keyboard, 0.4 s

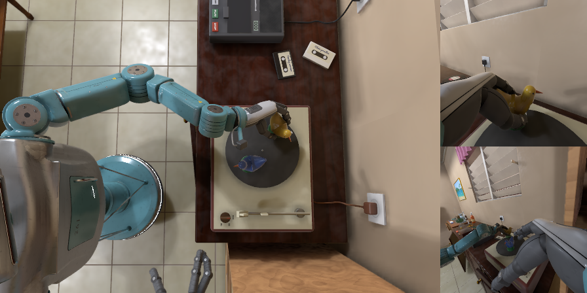R -94 677 -187, -20 59 78, 92 -17 36, 96, tips 15 -12 123, 21 106 124, 4 106 125. L 176 845 152, 62 70 -35, -63 17 -76, 40, tips 15 -17 124, 21 -72 125, 4 -71 125. Camera 1015, 0 99 11, 100 0 0

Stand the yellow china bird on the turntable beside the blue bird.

L> d4 f11 s16 x15
